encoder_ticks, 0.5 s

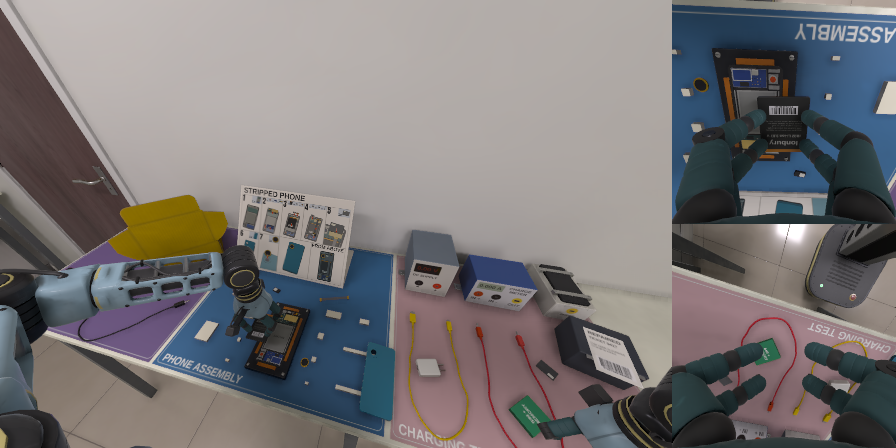R joints 70 99 -87 139 -101 77 112, 299 -339 131, 0 0 -100, -32 95 0, 35, tips 19 -26 110, 19 26 110, -19 26 111, -19 -26 110. L joints 70 73 -91 119 74 -76 -39, 389 291 79, 0 1 -100, -4 100 1, 36, tips 19 26 131, 19 -27 131, -19 -26 131, -19 26 131. Torso joints 781. Base. Camera 136 21 645, 77 20 -61, 25 -97 0
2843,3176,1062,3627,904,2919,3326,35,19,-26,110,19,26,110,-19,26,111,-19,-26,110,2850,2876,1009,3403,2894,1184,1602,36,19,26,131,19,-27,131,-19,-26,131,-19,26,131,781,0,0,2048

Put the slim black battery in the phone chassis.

2843,3177,1061,3628,904,2918,3325,35,19,-26,110,19,25,111,-19,26,110,-19,-25,111,2810,2780,993,3366,2844,1212,1662,21,19,19,129,19,-17,129,-19,-17,129,-19,16,129,781,0,0,2048
